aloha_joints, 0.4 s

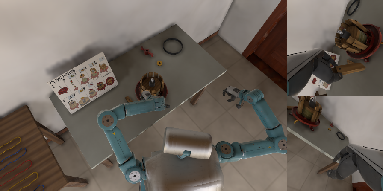R joints 99 99 -64 116 98 -69 4, 461 -440 945, 0 0 -100, 96 27 0, 19, tips 15 23 124, 15 71 126, 6 44 74. L joints 141 22 -102 113 81 -99 83, 518 117 979, -2 37 -93, -100 -7 -1, 12, tips 15 -28 124, 15 -65 125, 6 -45 63. Torso joints 147. Base. Camera 33 221 2107, 42 -10 -90, -20 -98 1
[2.453, 0.378, -1.779, 1.970, 1.420, -1.726, 1.444, 0.13, 0.015, -0.028, 0.124, 0.015, -0.065, 0.125, 0.006, -0.045, 0.063, 1.730, 1.728, -1.114, 2.029, 1.703, -1.206, 0.064, 0.20, 0.015, 0.023, 0.124, 0.015, 0.071, 0.126, 0.006, 0.044, 0.074, 0.147, 0.000, 0.000, 0.000]

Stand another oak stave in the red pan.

[2.413, 0.090, -1.756, 1.743, 1.343, -1.653, 1.216, 0.00, 0.016, -0.041, 0.120, 0.016, -0.053, 0.122, 0.006, -0.045, 0.063, 1.731, 1.729, -1.114, 2.029, 1.705, -1.206, 0.063, 0.20, 0.015, 0.023, 0.124, 0.015, 0.070, 0.126, 0.006, 0.044, 0.074, 0.147, 0.000, 0.000, 0.000]
